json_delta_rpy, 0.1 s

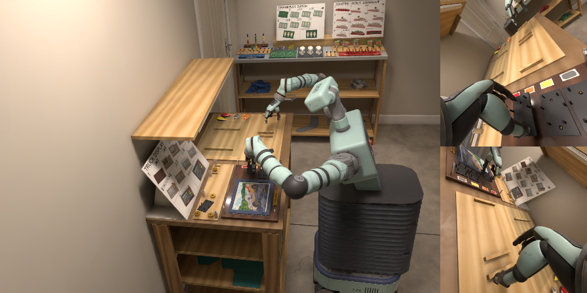R 482 -220 110, 0 0 -100, 82 58 0, 42, tips 13 2 105, 12 76 106, 5 37 62. L 545 164 65, 1 0 -100, -50 87 0, 34, tips 13 -7 105, 13 -71 105, 5 -37 57. Base. Camera 272 1581 1085, 24 -82 -53, -97 -22 -10

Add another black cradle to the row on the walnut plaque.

{"left": {"position": {"x": -1.4, "y": -0.1, "z": -5.5}, "rotation": {"roll": -0.1, "pitch": 0.1, "yaw": -1.0}, "grip": 0.25}}
